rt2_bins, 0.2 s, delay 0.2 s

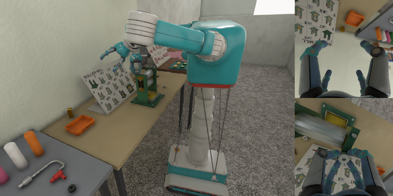R 459 30 250, 0 0 -100, 58 81 0, 28, tips 0 -21 122, 21 0 123, 0 20 123, -20 0 122. L 523 241 381, 76 13 -63, -56 62 -55, 103, tips 0 59 123, 59 0 123, 0 -58 124, -59 0 123. Base. Camera 98 994 619, 26 -83 -49, -96 -26 -6

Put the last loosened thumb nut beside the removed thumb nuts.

0 128 128 128 129 127 44 175 128 127 128 129 128 128 128 128 128 127 128 128 128 128 128 128 128 128 46 128 128 128 128 128 128 128 128 128 128 128 128 128 128 128
